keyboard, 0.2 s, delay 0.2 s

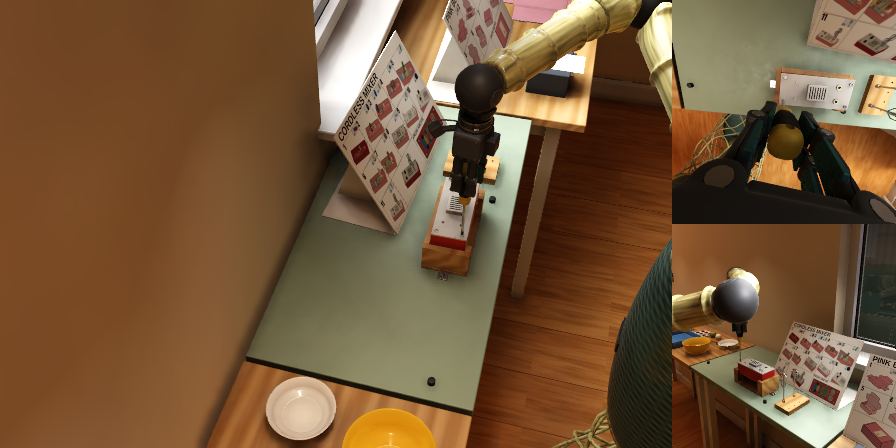R 223 1118 1124, 0 100 0, 46 0 89, 31. Base. Camera 1393, -3 74 67, 100 4 0

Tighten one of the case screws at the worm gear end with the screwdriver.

> r7 x9
